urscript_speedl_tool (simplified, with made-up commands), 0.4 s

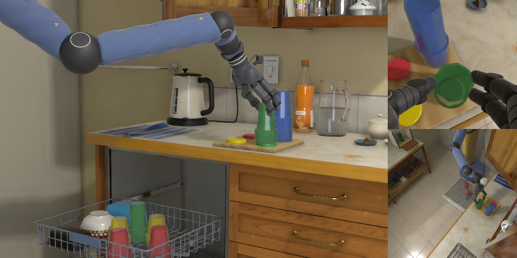R 237 207 2005, 50 82 28, 50 -1 -87, 50, tips 0 -36 176, 15 36 178, -15 36 178. Base. Camera 694, 0 14 99, 100 -1 0

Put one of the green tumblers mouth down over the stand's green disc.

speedl(in_tool([-0.019, 0.000, 0.027, 0.00, 0.00, 0.00]), a=5)
rq_move(196)
set_thumb([0.000, 0.000, 0.000])
set_index([0.000, 0.000, 0.000])
set_middle([0.000, 0.000, 0.000])
set_base([0.000, 0.000, 0.000])
